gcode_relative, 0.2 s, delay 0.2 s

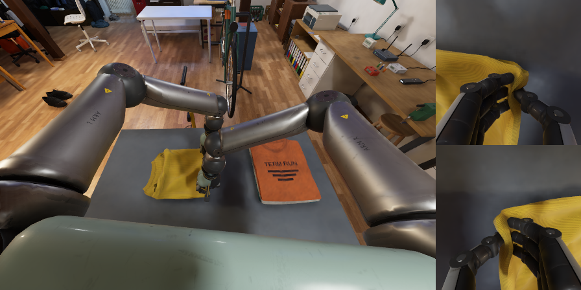R 352 78 74, -2 16 -99, -8 98 16, 5, tips 0 -13 145, 23 7 146, 0 10 147, -23 7 146. L 542 96 76, -1 16 -99, 7 -99 -16, 5, tips 0 16 144, 23 -1 145, 0 -6 146, -23 0 146. Base. Head 5 55. Camera 128 7 735, 57 5 -82, 9 -100 0

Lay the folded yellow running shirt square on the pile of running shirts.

T1 G91 G1 X0.0 Y1.4 Z14.8 A-0.3 B0.0 C0.0 S0.0
T2 G91 G1 X0.2 Y0.3 Z14.1 A0.0 B0.0 C0.0 S0.2
T2 M100 (middle) 0.0 1.3 0.8
